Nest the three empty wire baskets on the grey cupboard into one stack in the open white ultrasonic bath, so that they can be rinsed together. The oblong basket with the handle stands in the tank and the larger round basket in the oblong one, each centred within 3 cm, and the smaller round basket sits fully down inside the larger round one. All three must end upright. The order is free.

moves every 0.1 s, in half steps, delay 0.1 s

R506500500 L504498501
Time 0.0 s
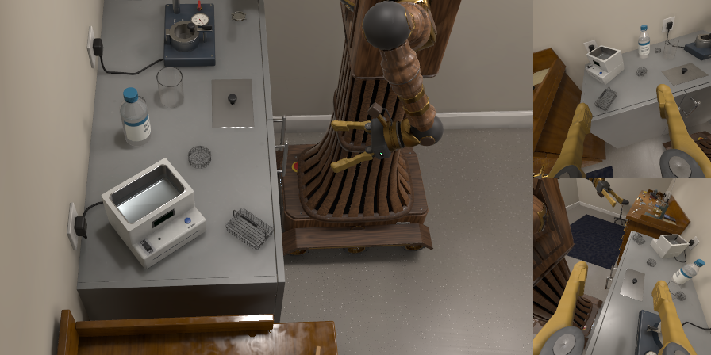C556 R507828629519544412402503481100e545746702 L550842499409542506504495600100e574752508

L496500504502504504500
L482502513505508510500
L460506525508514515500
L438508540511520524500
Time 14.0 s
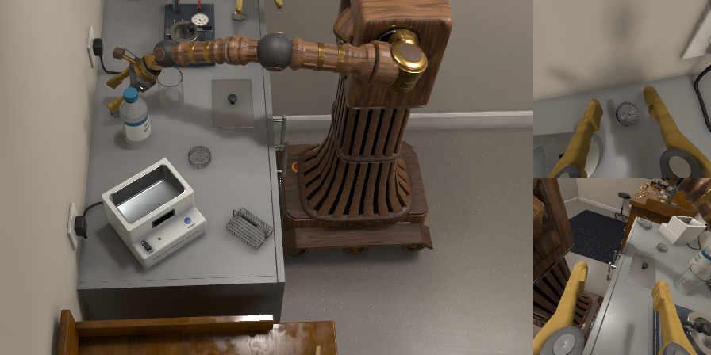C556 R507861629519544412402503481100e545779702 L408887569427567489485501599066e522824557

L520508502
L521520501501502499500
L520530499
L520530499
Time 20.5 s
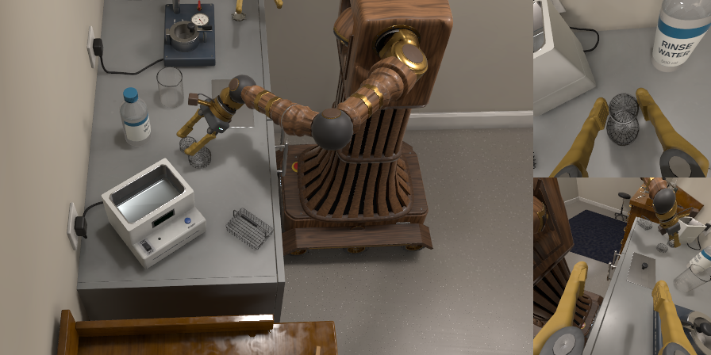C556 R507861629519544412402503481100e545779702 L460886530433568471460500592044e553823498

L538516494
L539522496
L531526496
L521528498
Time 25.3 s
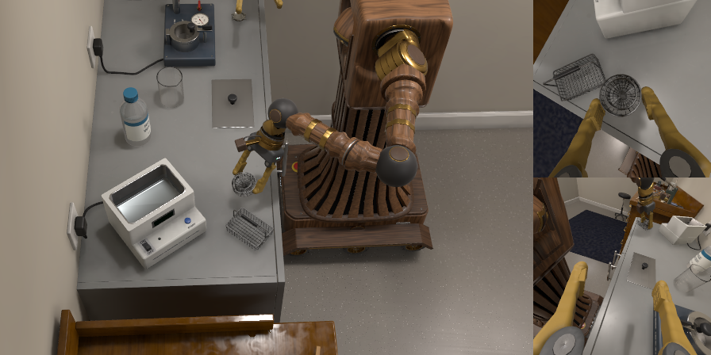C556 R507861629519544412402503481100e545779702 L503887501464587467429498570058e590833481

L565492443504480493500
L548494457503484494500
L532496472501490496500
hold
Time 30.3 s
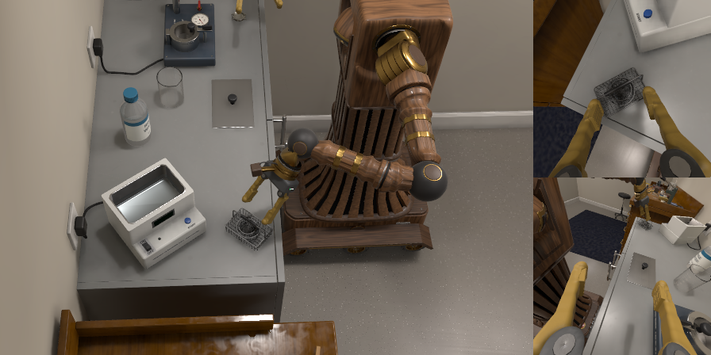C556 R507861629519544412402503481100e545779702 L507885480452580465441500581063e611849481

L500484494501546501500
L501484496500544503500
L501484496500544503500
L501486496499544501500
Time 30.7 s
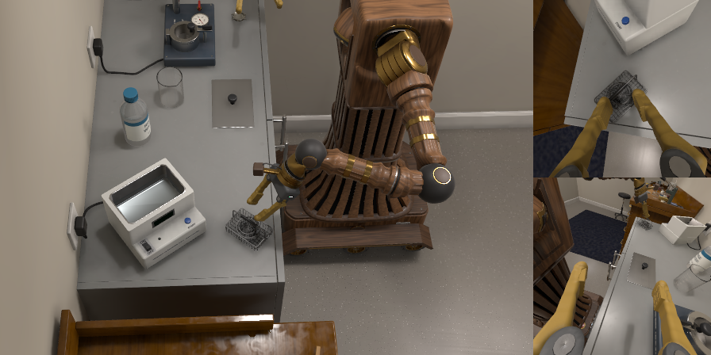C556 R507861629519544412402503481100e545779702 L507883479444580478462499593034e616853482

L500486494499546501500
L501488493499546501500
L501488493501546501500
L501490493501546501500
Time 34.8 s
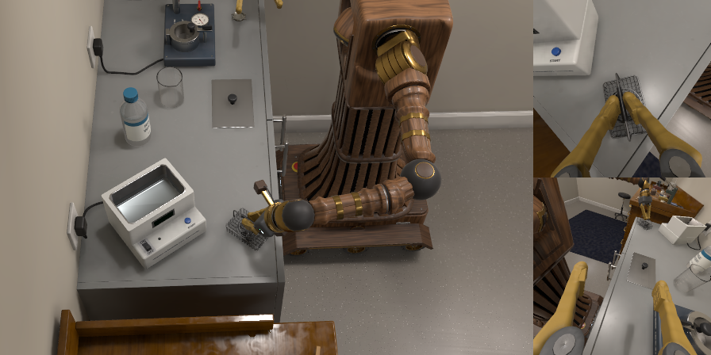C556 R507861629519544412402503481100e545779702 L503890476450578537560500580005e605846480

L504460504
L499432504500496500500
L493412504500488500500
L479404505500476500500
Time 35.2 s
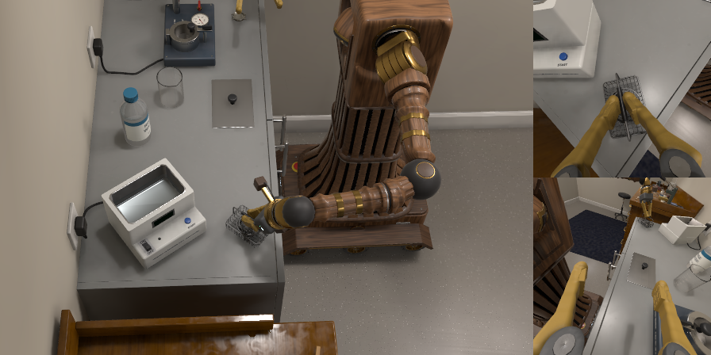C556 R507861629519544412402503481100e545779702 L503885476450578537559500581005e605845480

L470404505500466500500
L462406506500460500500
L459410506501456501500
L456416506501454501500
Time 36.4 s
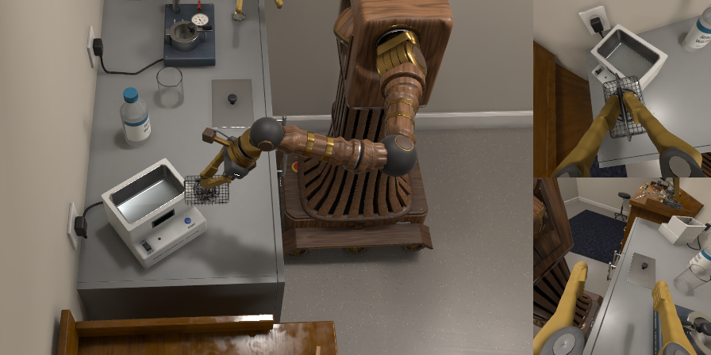C556 R507861629519544412402503481100e545779702 L475849478439579494490500599005e586824483

L413502512499456501500
L414506510500456500500
L415510511500454500500
L421512511500456500500
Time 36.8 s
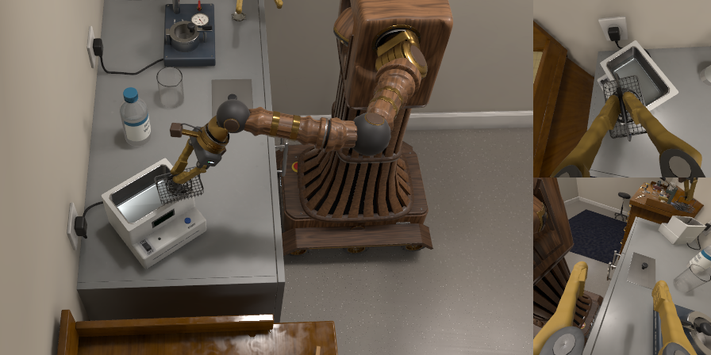C556 R507861629518544412402503481100e545779702 L459849479443579478464500593005e570814491

L428514512499460501500
L445514509499468501500
L463512507499476501500
L485506505
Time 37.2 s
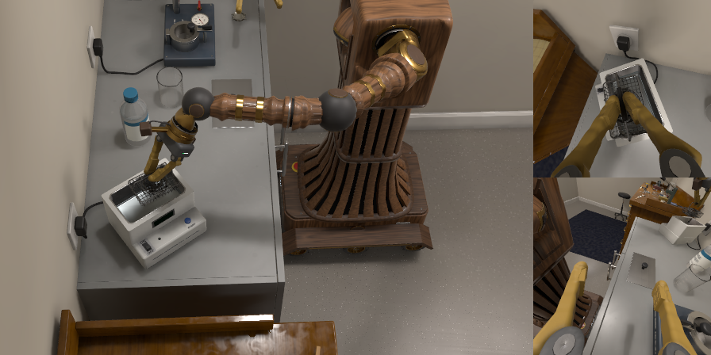C556 R507861629518544412402503481100e545779702 L445851481450579464442500582005e553811503

hold
hold
hold
hold
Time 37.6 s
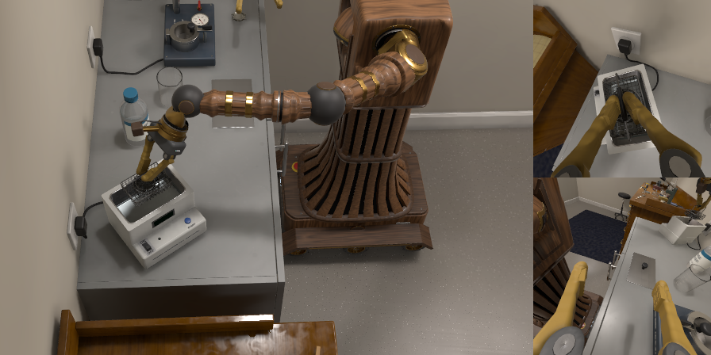C556 R507861629519544412402503481100e545779702 L442852481452579461438500578005e548811507

hold
hold
hold
L508498500
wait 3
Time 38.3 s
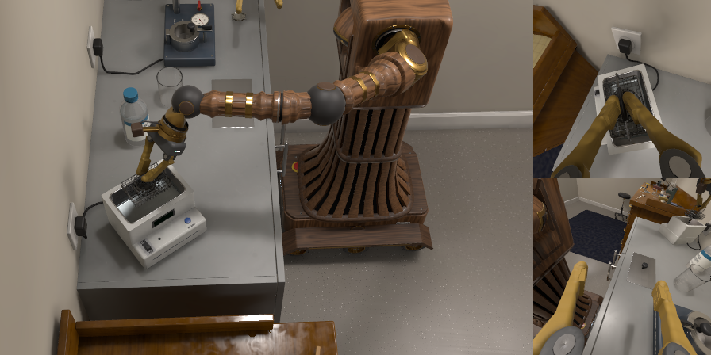C556 R507861629519544412402503481100e545779702 L442852481452579462438500578005e548811507

L509512503
L507530504
L506546503
L506550503
L507546501
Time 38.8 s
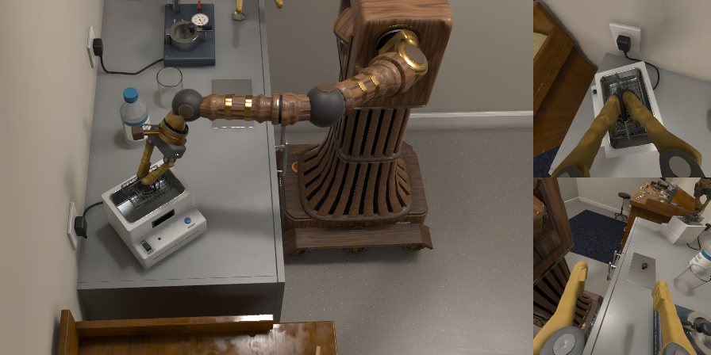C556 R507861629519544412402503481100e545779702 L442857481452579462438500578005e548813506

L510540501
L510534501
L510530501
L509530503
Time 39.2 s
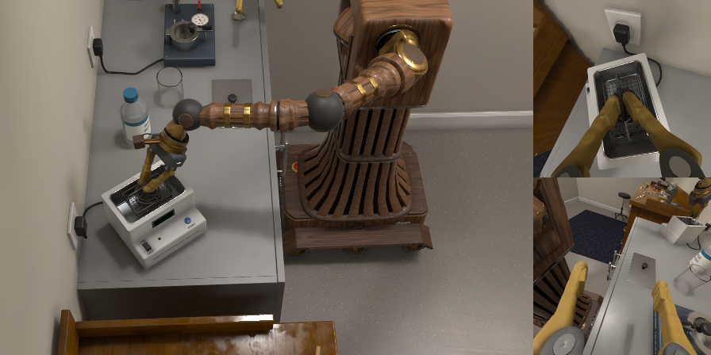C556 R507861629519544412402503481100e545779702 L441865481452579462438500578005e548815505

L509530503
L507526501
L508520500
L508516500
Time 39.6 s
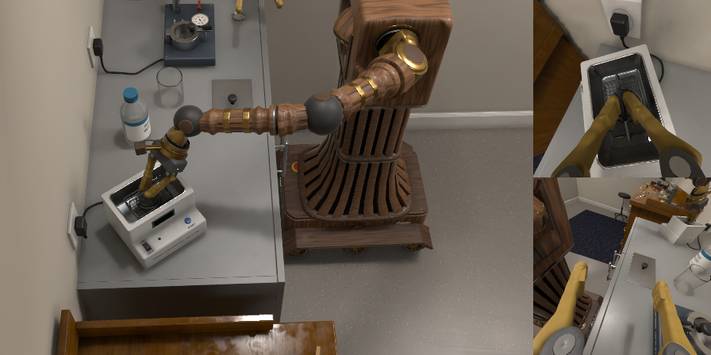C556 R507861629519544412402503481100e545779702 L442870482452579462438500578005e548817504

L509512503
L509506503
hold
hold
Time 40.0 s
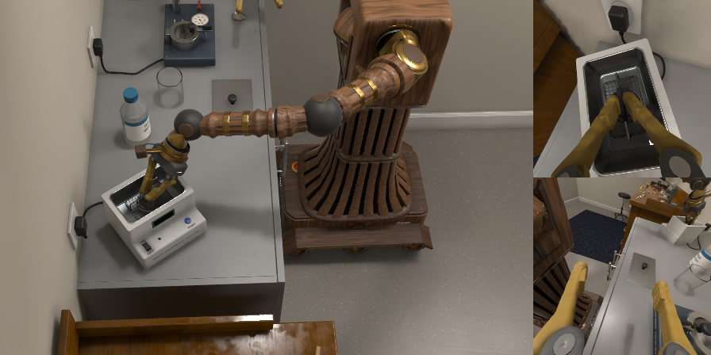C556 R507861629519544412402503481100e545779702 L442873481452579462438500578005e547818504

L507498501500500500518
hold
hold
hold
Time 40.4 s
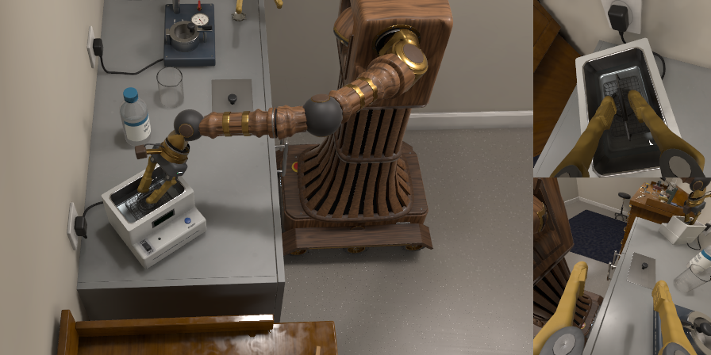C556 R507861629519544412402503481100e545779702 L441873481452579462438500578024e547818504

L510494501
L511482502
L514466505
L519446509
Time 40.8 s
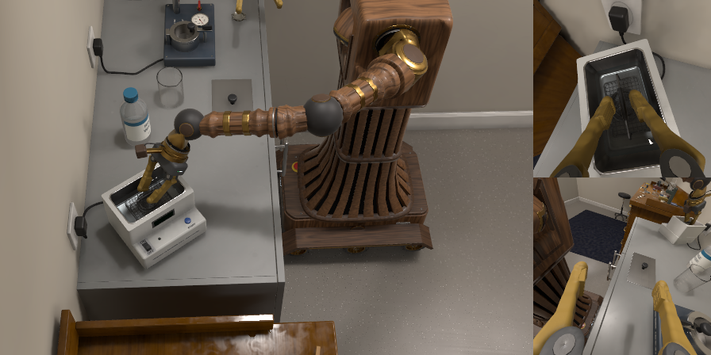C556 R507861629519544412402503481100e545779702 L442873481452579462438500578024e548818504

L525432515
L530416520
L535408524500498500540
L535408524500498500540
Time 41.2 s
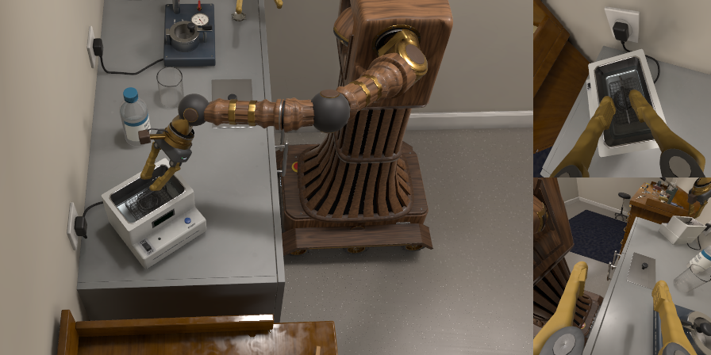C556 R507861629519544412402503481100e545779702 L445860484451579462438500578025e551813503

L532418522499500499540
L526436516499500499500
L522454512
L514474508
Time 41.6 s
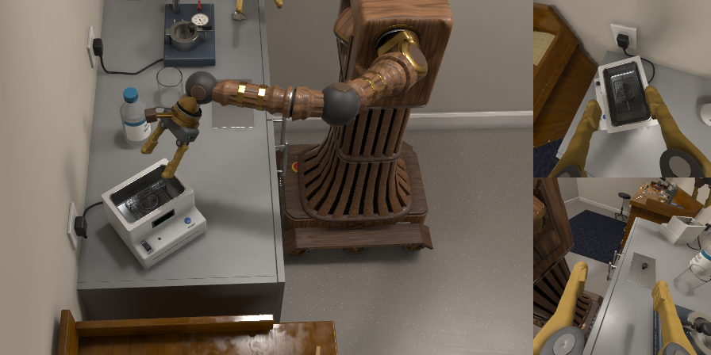C556 R507861629519544412402503481100e545779702 L449847488452578461438500578070e555807503

hold
hold
hold
hold
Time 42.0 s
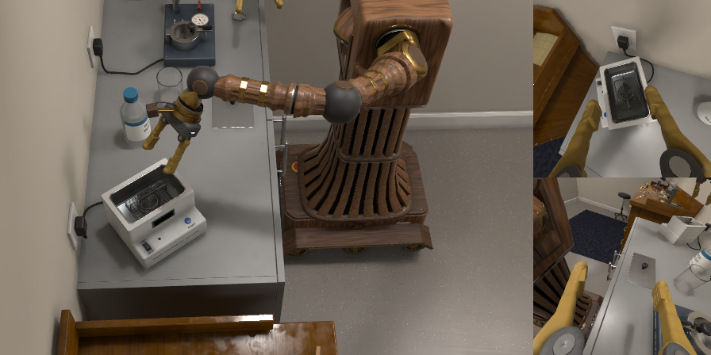C556 R507861629519544412402503481100e545779702 L450844488452579461438500578070e556805503

hold
hold
hold
hold
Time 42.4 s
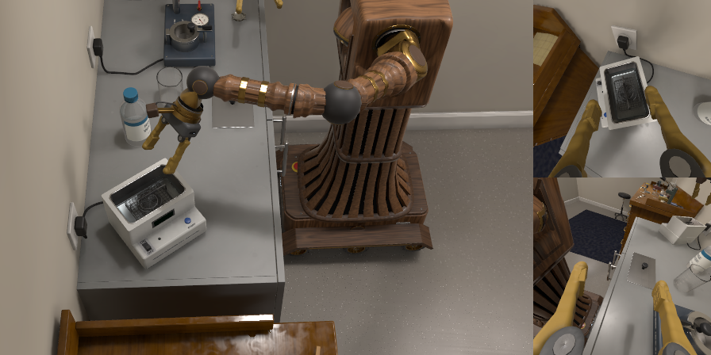C556 R507861629519544412402503481100e545779702 L450845488452579461437500578070e556805503

hold
hold
hold
hold
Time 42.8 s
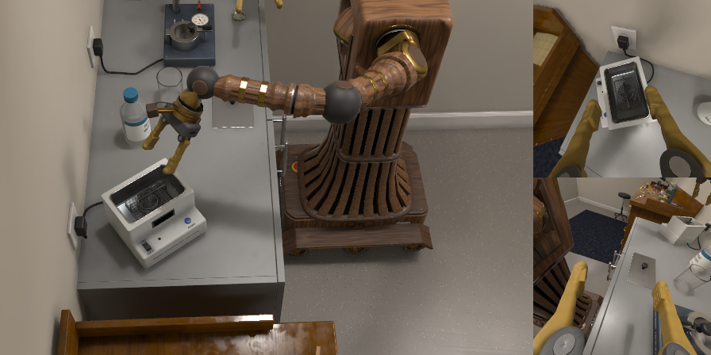C556 R507861629519544412402503481100e545779702 L450845488452579461437500578070e556805503

done
